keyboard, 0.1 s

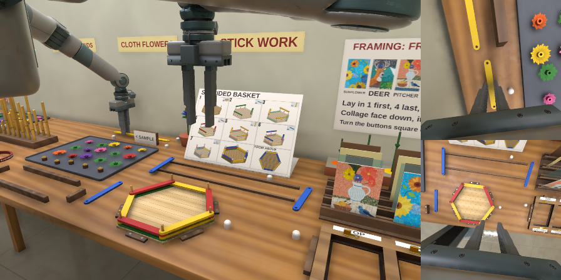R -24 159 601, 0 100 0, 88 0 -48, 36. L -438 415 1360, 0 100 0, -46 0 -89, 17. Base. Camera 440, 0 32 95, 100 1 0

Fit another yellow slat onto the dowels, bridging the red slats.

L> d1 r21 s1 x17
